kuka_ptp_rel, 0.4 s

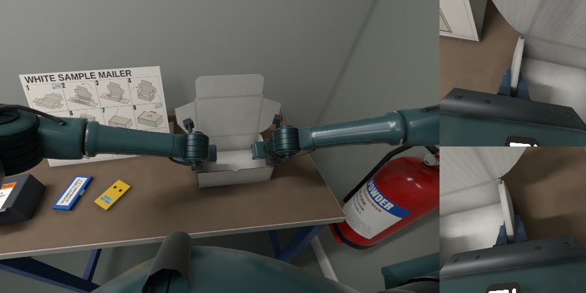R joints 87 53 -115 111 -140 56 -95, 513 -249 828, 56 -5 -83, -9 -100 0, 9. L joints 88 7 -113 89 -131 66 -87, 531 -25 839, 58 -2 -82, -10 -99 -4, 9. Torso joints 376. Base. Head -11 45. Camera 108 -15 1307, 70 -14 -70, -20 -98 0

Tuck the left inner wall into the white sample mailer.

R: PTP_REL {A1 -0.01, A2 -0.08, A3 -0.01, A4 -0.13, A5 0.08, A6 -0.05, A7 -0.05}
R: GRIP(0.2)
L: PTP_REL {A1 -0.86, A2 -0.01, A3 0.17, A4 -1.32, A5 1.02, A6 -1.14, A7 -1.03}
L: GRIP(7.6)
